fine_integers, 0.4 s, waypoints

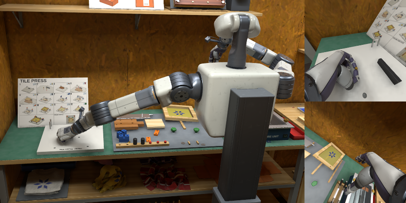R 612 -126 405, 0 0 -100, 100 0 0, 96, tips 15 -12 123, 21 106 124, 4 106 125, -13 107 122, -28 104 102. L 529 730 17, 59 4 -81, 0 -100 -5, 0, tips 18 -35 106, 20 -55 108, 7 -45 63, -10 -43 56, -22 -42 51. Base. Camera -1130 549 869, 92 -17 -36, -17 -99 4
61151,-12640,40544,-22209,-22210,-23,9600,1495,-1202,12307,2112,10563,12425,395,10632,12533,-1255,10666,12163,-2815,10435,10223,52919,72964,1742,-29427,311,-9516,5,1812,-3497,10568,2048,-5472,10796,681,-4532,6273,-1008,-4282,5607,-2151,-4156,5107,0,0,0

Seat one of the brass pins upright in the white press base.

61246,-12484,40571,-22213,-22211,-3,9600,1492,-1200,12307,2112,10562,12425,393,10631,12533,-1256,10666,12164,-2816,10434,10224,53004,73045,2052,-29436,311,-9530,151,1818,-3293,10593,2038,-5672,10820,682,-4550,6279,-1023,-4306,5574,-2113,-4160,5121,0,7,0
